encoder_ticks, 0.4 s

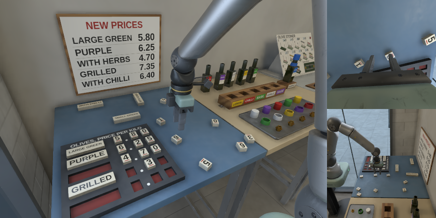R joints 25 23 25 118 -14 42 -70, 476 -33 59, 0 0 -100, -98 22 0, 41. Torso joints 475. Base. Camera 53 264 413, 76 -42 -50, -47 -88 2
2338,2305,2330,3387,1894,2530,1257,41,475,0,0,2048

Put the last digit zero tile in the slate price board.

2448,2322,2269,3347,1916,2541,1209,41,475,0,0,2048
